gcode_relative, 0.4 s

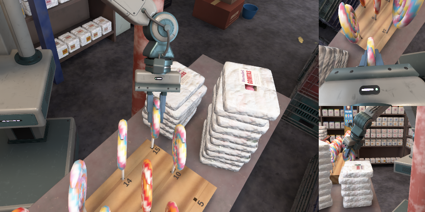R 289 545 180, 54 -5 -84, -8 -100 0, 17. Camera 697 443 696, -65 17 -74, 14 98 10

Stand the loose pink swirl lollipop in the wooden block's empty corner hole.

G91 G1 X7.6 Y-0.1 Z-4.4 A0.4 B2.8 C0.0 S0.0
